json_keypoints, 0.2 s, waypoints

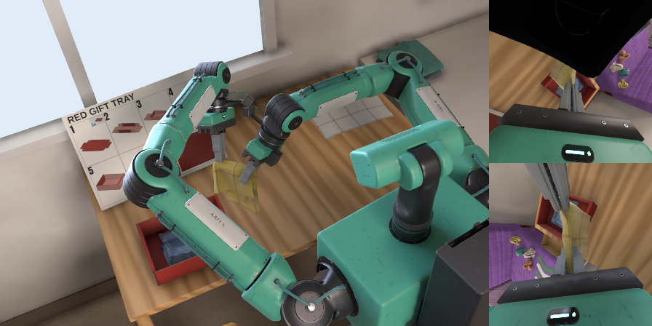R 468 148 979, 9 55 -83, 40 -78 -47, 10. L 551 175 1003, -46 26 -85, -42 78 47, 2. Base. Camera -402 554 2040, 63 -29 -72, -51 -86 -9
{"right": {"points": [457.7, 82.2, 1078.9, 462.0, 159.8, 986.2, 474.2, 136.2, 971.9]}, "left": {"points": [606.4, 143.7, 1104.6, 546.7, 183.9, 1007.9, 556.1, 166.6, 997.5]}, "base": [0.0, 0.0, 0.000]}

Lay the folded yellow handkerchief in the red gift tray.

{"right": {"points": [450.5, 124.2, 1078.0, 466.8, 198.7, 984.4, 474.1, 177.5, 972.3]}, "left": {"points": [606.2, 164.6, 1103.7, 553.0, 214.3, 1007.5, 560.6, 194.1, 996.0]}, "base": [0.0, 0.1, 0.000]}
